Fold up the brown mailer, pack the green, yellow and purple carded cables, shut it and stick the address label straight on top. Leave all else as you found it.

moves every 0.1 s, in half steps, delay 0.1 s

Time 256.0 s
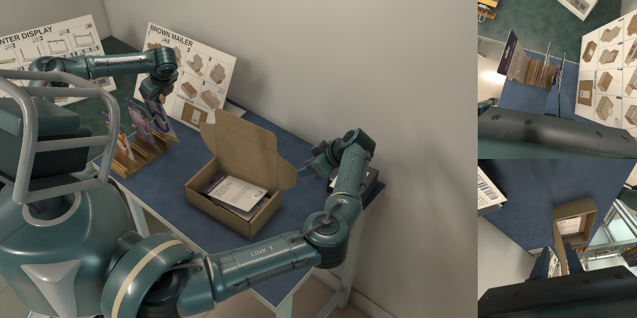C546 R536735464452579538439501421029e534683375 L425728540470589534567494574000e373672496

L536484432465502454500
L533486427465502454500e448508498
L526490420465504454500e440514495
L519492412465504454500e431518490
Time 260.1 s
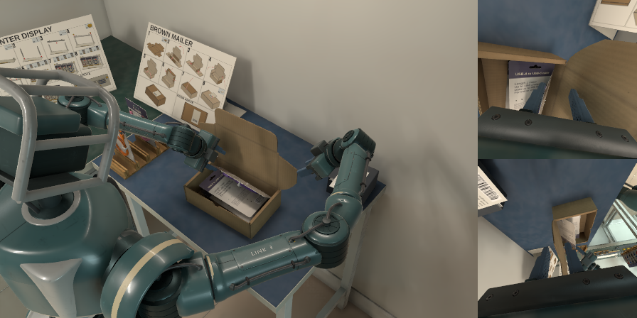C546 R536735464452579538439501421029e534683375 L473761501533584543550446567047e384700493

L479532471487500511500
L481532472482500512500
L483534474482500512500
L484536480482500514500
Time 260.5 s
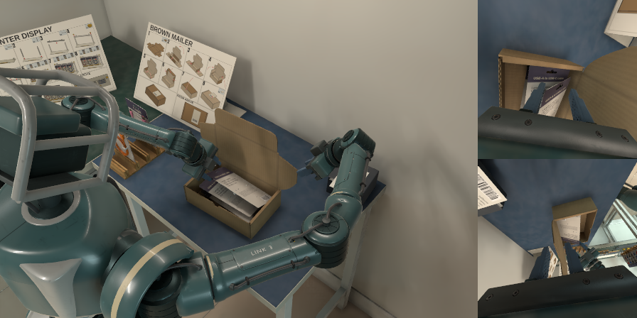C546 R536735464452579538439501421029e534683375 L469768495526591534554458572047e384702493

L486536482480500514500
L490536485482500512500
L493534489487500511500
L495518491489500509500
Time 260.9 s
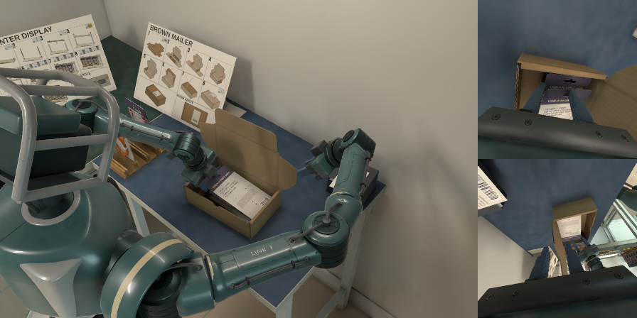C546 R536735464452579538439501421029e534683375 L466775491517596523557471577047e385704492

L493494491491500507500
L489458495494500503495
L482420502496500500500e476458517
L474404515495502495495e457446521
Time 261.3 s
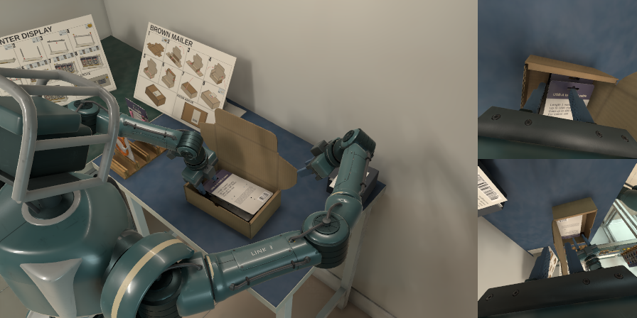C546 R536735464452579538439501421029e534683375 L464771490513598516559480578042e384700493

L468410532489502493500
L464424550481502488500
L460438568476502483500
L460446580470504478494
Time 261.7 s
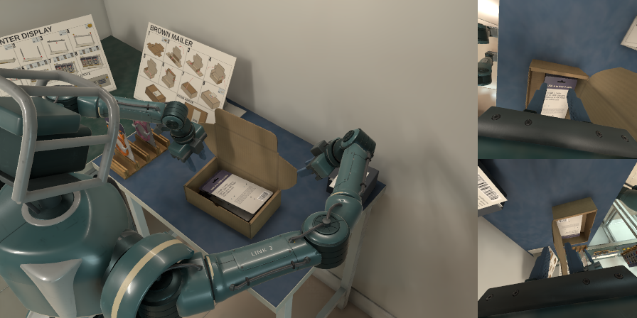C546 R536735464452579538439501421029e534683375 L458755496518598508558482579039e373694496

L464450584467504476500
L476452584465504474500
L491454577465506474500
L506456571467506476497
